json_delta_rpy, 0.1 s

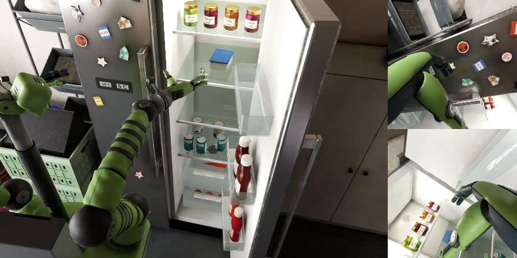R 399 -373 1569, 100 8 -2, 8 -100 2, 118, tips 15 -28 141, 23 110 144, 6 110 144. L 385 96 1511, 46 -88 10, -87 -43 25, 118, tips 15 27 141, 23 -110 144, 6 -110 144. Camera -575 -543 2161, 74 10 -66, 14 -99 1

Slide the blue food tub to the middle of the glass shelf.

{"right": {"position": {"x": 17.7, "y": -5.6, "z": -13.8}, "rotation": {"roll": 0.2, "pitch": 1.6, "yaw": -0.1}}}
